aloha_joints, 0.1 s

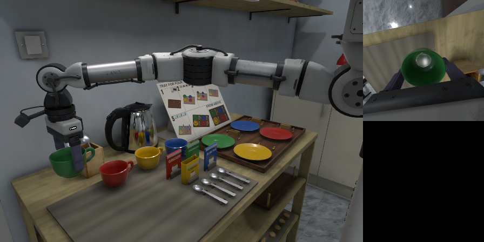R joints -32 96 -100 48 -79 87 -32, 629 565 150, 0 0 -100, 94 35 0, 89. Torso joints 676. Base. Camera -16 559 461, 83 -44 -34, -47 -88 -1
[-0.550, 1.672, -1.739, 0.844, -1.380, 1.510, -0.553, 0.81, 0.676, 0.000, 0.000, 0.000]

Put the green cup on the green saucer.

[-0.367, 1.730, -1.713, 1.123, -1.359, 1.512, -0.461, 0.72, 0.676, 0.000, 0.000, 0.000]
